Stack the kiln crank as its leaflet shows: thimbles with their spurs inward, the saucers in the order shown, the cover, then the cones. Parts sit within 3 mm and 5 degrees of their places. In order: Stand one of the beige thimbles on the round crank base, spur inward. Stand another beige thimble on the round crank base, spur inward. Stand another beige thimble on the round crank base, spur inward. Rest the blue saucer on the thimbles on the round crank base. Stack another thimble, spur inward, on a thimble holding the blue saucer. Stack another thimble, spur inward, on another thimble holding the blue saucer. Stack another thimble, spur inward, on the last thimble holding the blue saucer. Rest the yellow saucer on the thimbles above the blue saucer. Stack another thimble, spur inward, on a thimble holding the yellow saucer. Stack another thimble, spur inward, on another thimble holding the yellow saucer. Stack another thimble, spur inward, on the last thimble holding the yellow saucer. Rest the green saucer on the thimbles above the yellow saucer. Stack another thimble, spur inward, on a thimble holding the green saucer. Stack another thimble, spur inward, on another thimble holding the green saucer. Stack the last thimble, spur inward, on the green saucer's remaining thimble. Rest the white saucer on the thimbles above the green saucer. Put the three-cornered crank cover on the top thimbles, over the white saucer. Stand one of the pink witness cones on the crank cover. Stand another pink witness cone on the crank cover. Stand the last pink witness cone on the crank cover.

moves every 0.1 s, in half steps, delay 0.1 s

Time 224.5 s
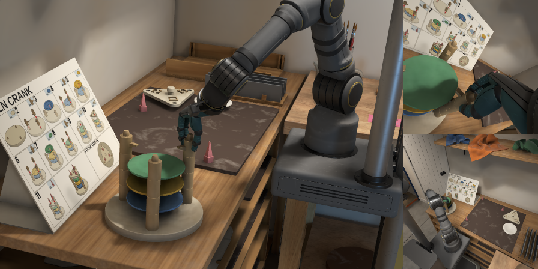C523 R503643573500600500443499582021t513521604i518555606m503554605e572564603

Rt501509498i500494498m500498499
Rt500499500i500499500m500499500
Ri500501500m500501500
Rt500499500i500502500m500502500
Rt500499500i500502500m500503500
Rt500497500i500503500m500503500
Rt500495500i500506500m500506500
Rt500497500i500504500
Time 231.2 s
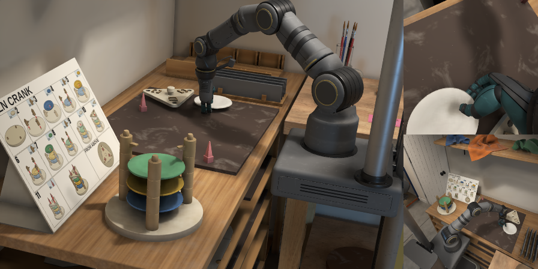C523 R519676729517574565482567428020t513523604i518555605m504556605e556587664

hold
hold
hold
Rt500504500i500495500m500496500
hold
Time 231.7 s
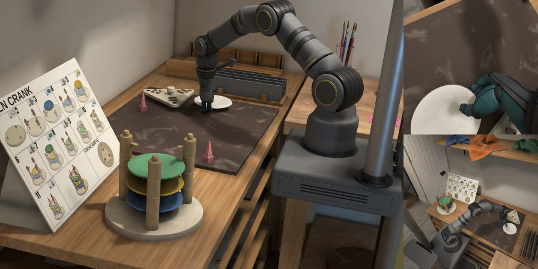C523 R519676730517574565482567428019t513523604i518555605m504555605e556587665

Ri500499500m500496501
Rt500503500m500496500
Rt500503500m500495500
Rm500495500
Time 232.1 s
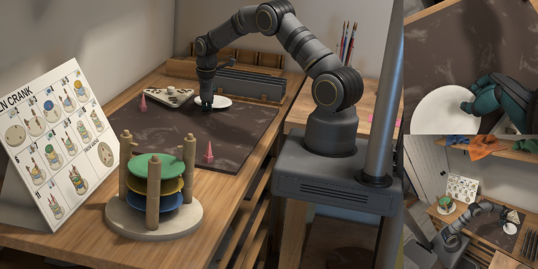C523 R519676730517574565482567428011t513528604i518554606m504550605e556587665

Rt500503501m500495500
Rt500503501m500494500
Rt500504500m500494499
Rt500504500m500500499
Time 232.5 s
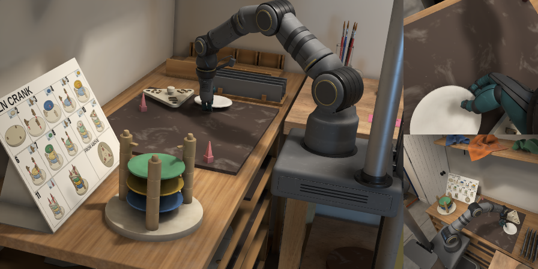C523 R519676730517574565482567428007t513530605i518554605m504546606e556587665

Rt500508497i500495499m500497498
Rt501514495i500491497m500495497
Rt502517493i499488496m500491496
Ri499491497
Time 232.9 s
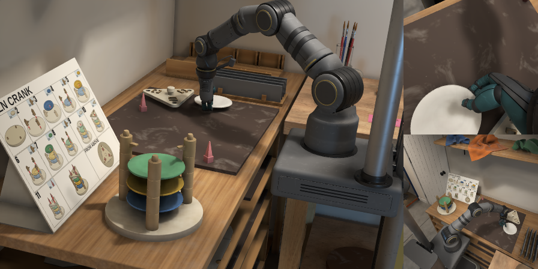C523 R519676730517574565482567428002t513533604i518550604m503546606e556587665

R500500500t502516493m501491496
R500502500i500494498
R500504500
R500504500
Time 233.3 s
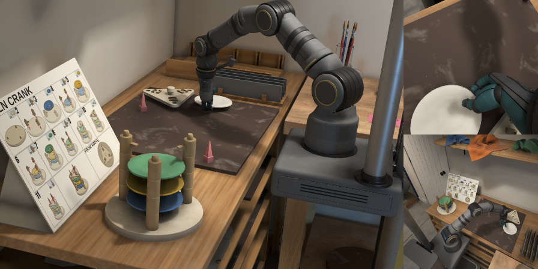C523 R519676730517574565482567428001t513533604i517548604m503545606e556587665

R500504500
hold
hold
R503502501
Re495502496
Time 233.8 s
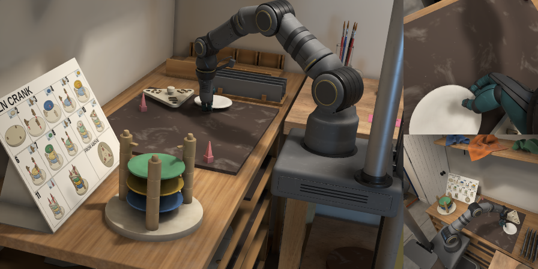C523 R519676730517574565482567428001t513533604i518548604m503545606e555588665

hold
hold
hold
R499490498508502498500
